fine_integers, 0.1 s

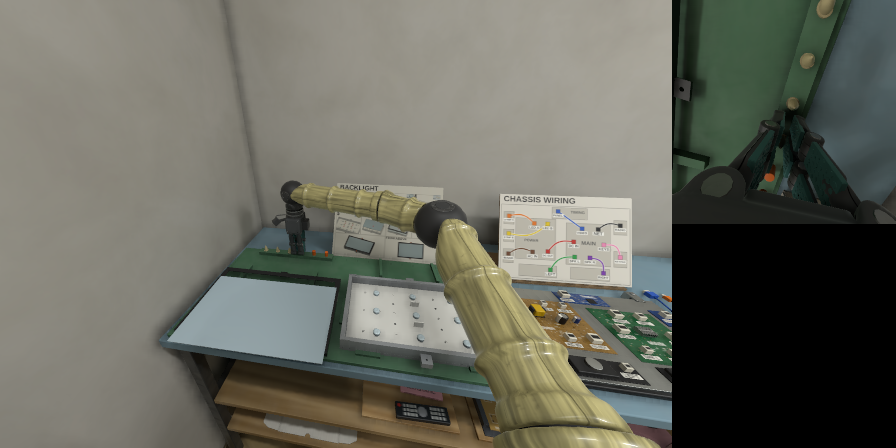R 898 36 49, -1 0 -100, 96 -28 -1, 11. Base. Head -8 27. Camera 141 -13 543, 88 -12 -46, -13 -99 0
89764,3594,4855,-25056,-18892,75,1065,0,0,0,-1345,4772

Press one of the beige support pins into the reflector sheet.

89800,3672,5425,-25067,-18887,59,589,12,1,0,-1339,4774
